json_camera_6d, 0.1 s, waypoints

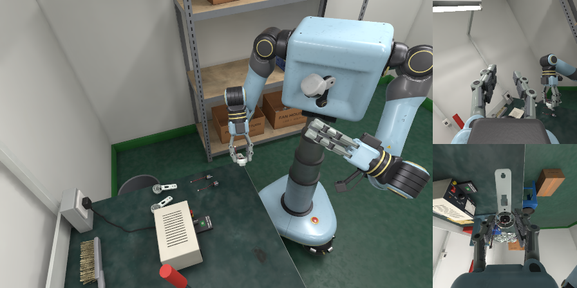R 94 55 948, 12 97 19, 99 -13 6, 39. L 231 -40 609, -83 -52 18, 32 -19 93, 35. Camera 942, -8 -71 -70
{"right": {"position": [0.094, 0.055, 0.948], "rotation": [-0.082, -0.180, 0.980, 0.989, -0.134, 0.058], "gripper": 0.039}, "left": {"position": [0.231, -0.040, 0.609], "rotation": [0.448, -0.834, -0.322, 0.320, -0.187, 0.929], "gripper": 0.035}}

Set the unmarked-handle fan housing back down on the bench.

{"right": {"position": [0.090, 0.062, 0.968], "rotation": [0.058, -0.246, 0.968, 0.995, -0.060, -0.075], "gripper": 0.029}, "left": {"position": [0.231, -0.040, 0.610], "rotation": [0.448, -0.834, -0.321, 0.320, -0.185, 0.929], "gripper": 0.035}}
